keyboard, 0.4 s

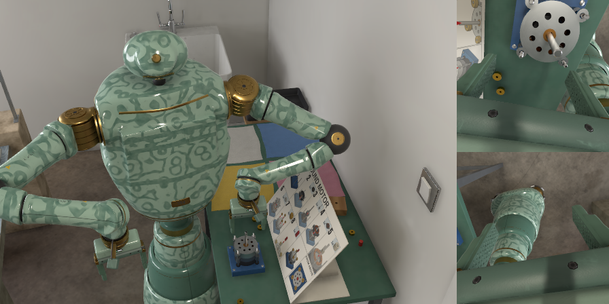R -304 1060 806, 1 100 1, -94 1 -33, 98. L 36 1208 1080, -1 100 0, -99 -1 -15, 92. Base. Camera 1335, -2 63 77, 100 2 0

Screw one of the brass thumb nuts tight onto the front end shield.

L> d19 f16 w48 e5 x14
